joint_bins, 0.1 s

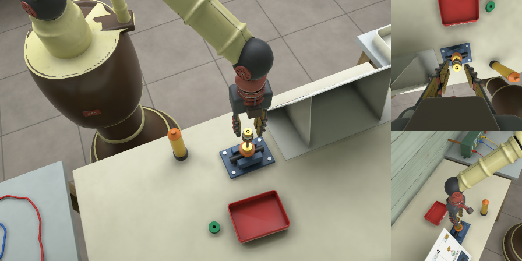R joints -48 30 23 71 -1 55 47, 491 505 188, 0 -1 -100, 2 -100 1, 42. Torso joints 246. Camera 932 381 995, -50 -2 -87, 16 98 -11

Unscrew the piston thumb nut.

128 128 128 128 128 128 128 32 128
